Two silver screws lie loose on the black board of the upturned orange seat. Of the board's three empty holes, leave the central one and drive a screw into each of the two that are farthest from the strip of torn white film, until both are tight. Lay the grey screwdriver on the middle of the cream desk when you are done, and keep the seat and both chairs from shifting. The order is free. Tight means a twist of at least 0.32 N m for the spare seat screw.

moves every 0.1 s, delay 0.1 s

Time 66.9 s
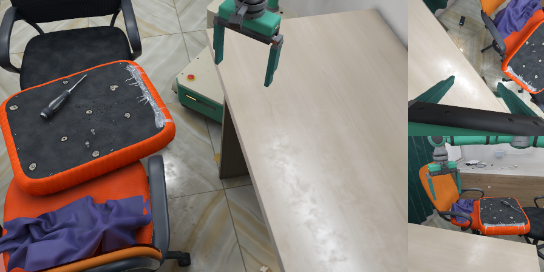C552 R529671433500600500416500555128e472602512

hold
R494502502
R486504505500500500492
R472508510500499500500
R458513515500499500493e462506518
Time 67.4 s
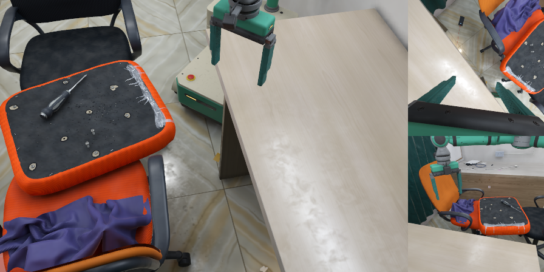C552 R522673435500600500416500554120e466604514

R447517518500499500500e455507523
R444518520500498500493e455508527
R442519521e456509529
R442519521501499500493e459509530
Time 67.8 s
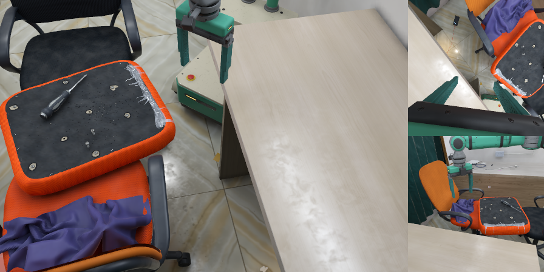C552 R498681444500600499415500553106e446607525

R442519521501499500500e462510531
R442518521501499500493e465510532
R442518520500498500500e468509533
R442519520500498500493e470509533
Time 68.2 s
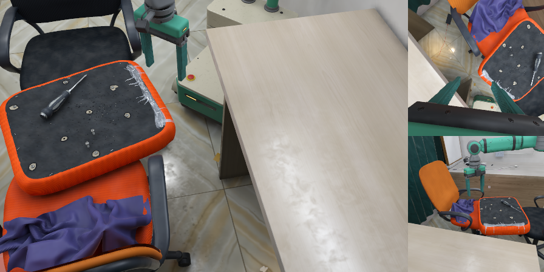C552 R473689453500600500414500551092e430611539

R442519521e473509533
R442518521500499500494e476509532
R442518520e479509531
R442520521500499501494e482510529
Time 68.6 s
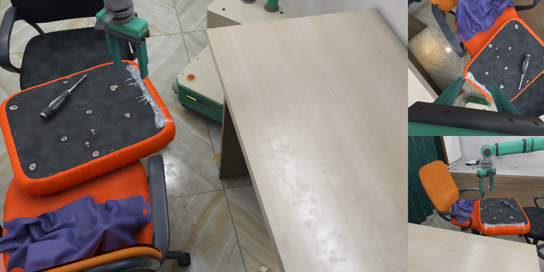C552 R448697462501600500413501549079e419615554

R444523520500498501500e485511527
R446526519500498500494e488513524
R447531518e491516521
R449535518500499501494e493519519
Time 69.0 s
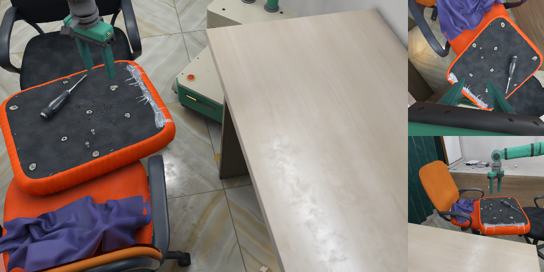C552 R424709470501600500412501547067e413621565

R451537517e495520516
R452538517500499501494e497520513
R451538518e499520510
R452538517500499500495e501520507
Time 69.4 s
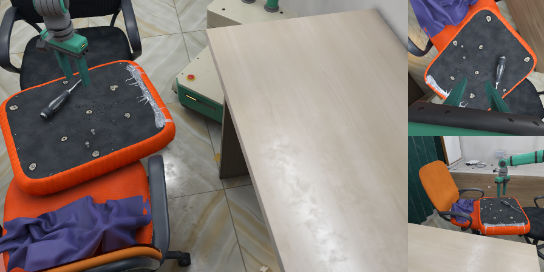C552 R402725477500600500411500546055e412630570

R453538517500499500500e503521504
R455535518500499501500e504520503
R464528514e505516499
R476519507e505511496
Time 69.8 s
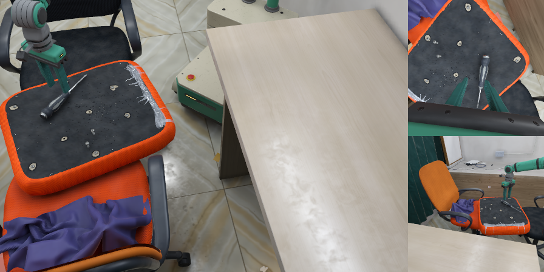C552 R383741485501600501411501545050e414639571

R487510501
R496504499499499501497
R498500500500500501497
R497499503
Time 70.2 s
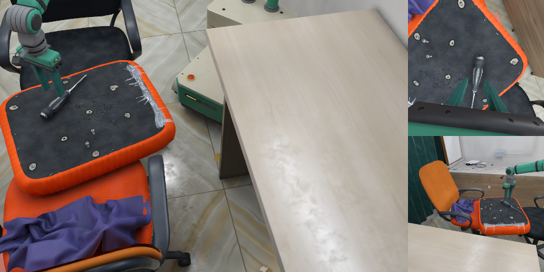C552 R380744485500600500410500543047e415641570

R499500500
R499500500
hold
hold
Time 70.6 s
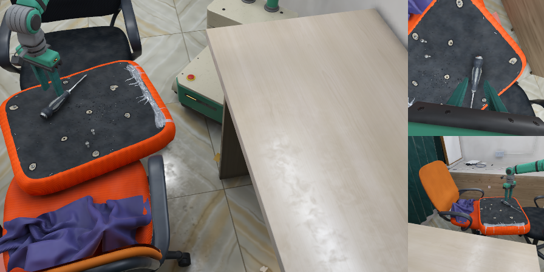C552 R380744486500600500410500544047e415641570

hold
R500505500
R500511500
R501519500
R501525501
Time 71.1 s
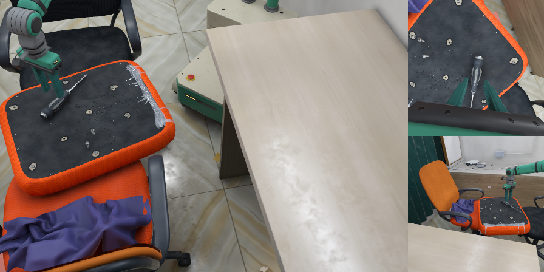C552 R379747486500600500410500544047e416642569

R501527500
R500523500
R500516500
R500509500499501500500
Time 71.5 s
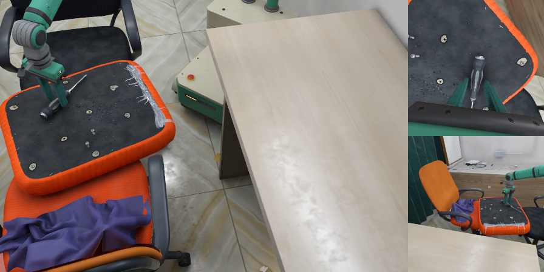C552 R380758486500600501410500544047e421650565

hold
hold
hold
R500500500500500501495
hold
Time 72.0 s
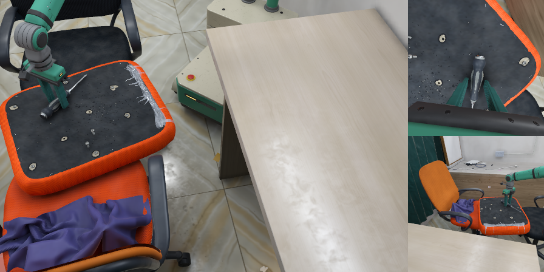C552 R380759486500600500411500545047e421650565

hold
R500500500500500500495
hold
R500500500500500499495
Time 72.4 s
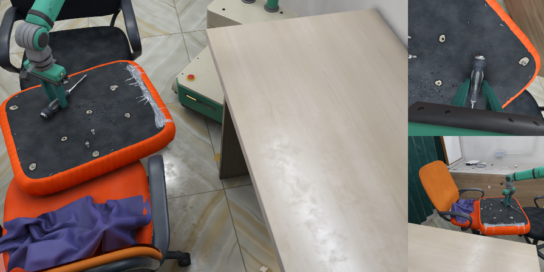C552 R380759486500600500411500545037e421650565

hold
R500500500500500500495
hold
hold
